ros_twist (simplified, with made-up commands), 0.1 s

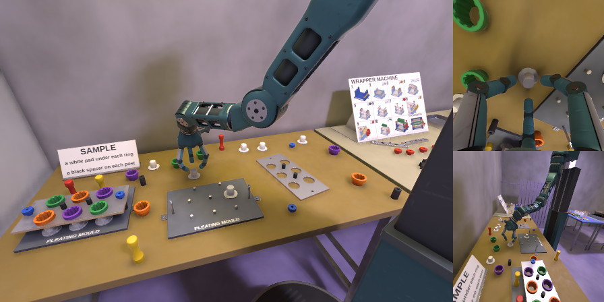R 547 146 60, 0 0 -100, -96 29 0, 48, tips 0 -32 152, 28 16 153, -28 16 152. Base. Camera -123 413 511, 74 -47 -49, -55 -83 -3

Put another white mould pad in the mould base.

twist: {linear: {x: 0.000, y: 0.000, z: -0.066}, angular: {x: 0.04, y: 0.00, z: 0.00}}
gripper: {position: 0.038}
thumb: {thumb_x: 0.000, thumb_y: 0.000, thumb_z: 0.000}
index: {index_x: 0.000, index_y: 0.000, index_z: 0.000}
middle: {middle_x: 0.000, middle_y: 0.000, middle_z: 0.000}
cmd_vel: {linear: {x: 0.000, y: 0.000}, angular: {z: 0.00}}
